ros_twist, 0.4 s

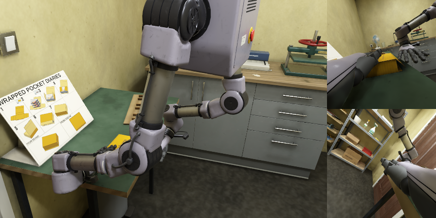R 210 -36 809, 2 41 -91, 3 91 41, 30, tips 56 104 75, 30 143 97, 5 154 101, -20 145 97, -45 123 84. L 323 129 847, -26 -59 -77, -38 79 -48, 29, tips 55 -104 74, 30 -143 97, 5 -152 105, -20 -146 95, -44 -123 85. Base. Camera -219 744 1518, 41 -80 -44, -88 -47 3

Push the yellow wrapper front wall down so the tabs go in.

right_twist: {linear: {x: 0.029, y: 0.006, z: 0.009}, angular: {x: 0.00, y: 0.00, z: 0.00}}
right_gripper: {position: 0.030}
right_thumb: {thumb_x: 0.000, thumb_y: 0.000, thumb_z: 0.000}
right_index: {index_x: 0.000, index_y: 0.000, index_z: 0.000}
right_middle: {middle_x: 0.000, middle_y: 0.000, middle_z: 0.000}
right_ring: {ring_x: 0.000, ring_y: 0.000, ring_z: 0.000}
right_little: {little_x: 0.000, little_y: -0.004, little_z: 0.005}
left_twist: {linear: {x: -0.009, y: -0.001, z: 0.000}, angular: {x: 0.00, y: 0.00, z: 0.00}}
left_gripper: {position: 0.027}
left_thumb: {thumb_x: 0.000, thumb_y: 0.000, thumb_z: 0.000}
left_index: {index_x: 0.000, index_y: 0.000, index_z: 0.000}
left_middle: {middle_x: 0.000, middle_y: 0.005, middle_z: 0.005}
left_ring: {ring_x: 0.000, ring_y: 0.007, ring_z: 0.007}
left_little: {little_x: 0.000, little_y: 0.000, little_z: 0.000}
cmd_vel: {linear: {x: 0.000, y: 0.000}, angular: {z: 0.000}}
